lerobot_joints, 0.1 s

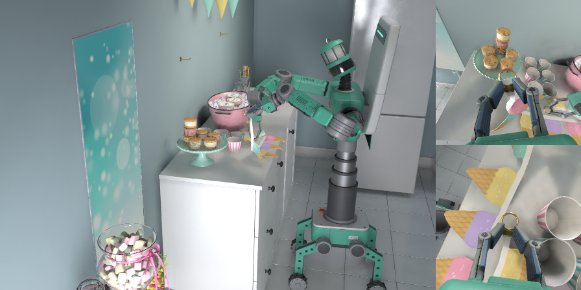R joints 101 4 82 78 114 61 -25, 505 125 60, -4 44 -90, 100 8 0, 18. L joints 153 73 53 128 75 58 76, 510 368 269, 84 -13 -53, 8 -93 35, 18. Torso joints 219. Base. Camera 287 2689 1016, 15 -92 -36, -99 -16 0
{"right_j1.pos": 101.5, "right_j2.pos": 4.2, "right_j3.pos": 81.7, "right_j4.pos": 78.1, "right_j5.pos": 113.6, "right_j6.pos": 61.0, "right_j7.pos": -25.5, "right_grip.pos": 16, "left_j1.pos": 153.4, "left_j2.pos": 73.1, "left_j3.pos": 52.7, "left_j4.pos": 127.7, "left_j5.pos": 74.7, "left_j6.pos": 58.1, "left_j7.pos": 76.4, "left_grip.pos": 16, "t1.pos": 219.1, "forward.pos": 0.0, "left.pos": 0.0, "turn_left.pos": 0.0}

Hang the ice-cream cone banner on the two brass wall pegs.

{"right_j1.pos": 104.2, "right_j2.pos": 9.8, "right_j3.pos": 84.7, "right_j4.pos": 84.0, "right_j5.pos": 115.4, "right_j6.pos": 59.2, "right_j7.pos": -20.0, "right_grip.pos": 13, "left_j1.pos": 153.9, "left_j2.pos": 71.7, "left_j3.pos": 53.6, "left_j4.pos": 127.9, "left_j5.pos": 73.3, "left_j6.pos": 58.1, "left_j7.pos": 80.3, "left_grip.pos": 12, "t1.pos": 219.1, "forward.pos": 0.0, "left.pos": 0.0, "turn_left.pos": 0.0}
